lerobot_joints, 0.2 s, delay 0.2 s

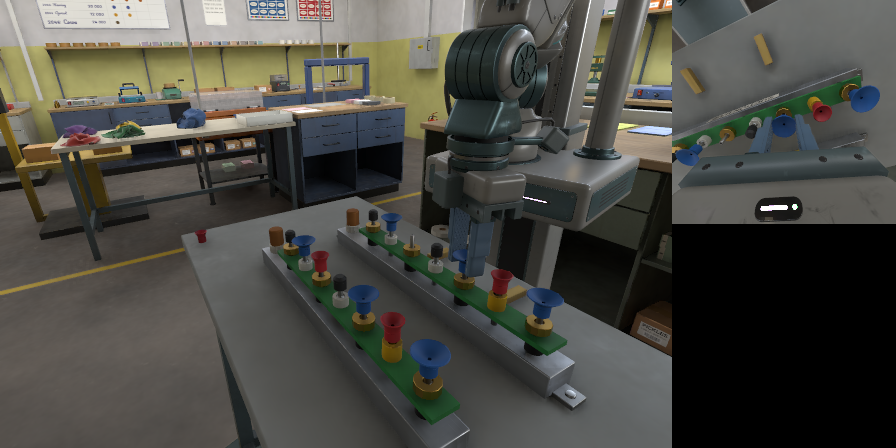R joints -51 39 -36 109 33 42 23, 506 196 96, 1 0 -100, 45 90 0, 31. Torso joints 531. Base. Camera 887 412 326, -58 -72 -40, -77 64 -4
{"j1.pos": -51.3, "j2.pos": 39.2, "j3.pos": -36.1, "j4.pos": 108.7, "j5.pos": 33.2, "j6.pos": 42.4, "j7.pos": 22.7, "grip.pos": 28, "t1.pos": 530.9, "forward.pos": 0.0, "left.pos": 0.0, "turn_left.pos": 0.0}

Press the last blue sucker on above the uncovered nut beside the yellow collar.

{"j1.pos": -50.6, "j2.pos": 41.3, "j3.pos": -35.0, "j4.pos": 108.4, "j5.pos": 34.1, "j6.pos": 41.0, "j7.pos": 22.3, "grip.pos": 20, "t1.pos": 529.8, "forward.pos": 0.0, "left.pos": 0.0, "turn_left.pos": 0.0}
